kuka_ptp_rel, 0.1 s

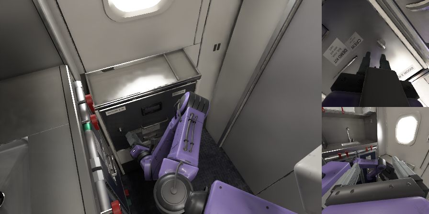R joints 154 54 55 113 45 -60 108, 364 -22 731, -18 98 -7, 97 19 15, 94. L joints 93 7 -21 126 1 108 126, 311 538 195, 57 79 -21, -36 47 80, 30. Torso joints 565. Camera -65 223 1131, 52 23 -83, 41 -91 0

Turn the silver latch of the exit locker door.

R: PTP_REL {A1 0.01, A2 -0.03, A3 0.01, A4 -0.05, A5 0.02, A6 -0.03, A7 0.05}
L: PTP_REL {A1 -3.12, A2 0.82, A3 -0.21, A4 -2.06, A5 -3.15, A6 5.00, A7 6.47}
L: GRIP(27.2)
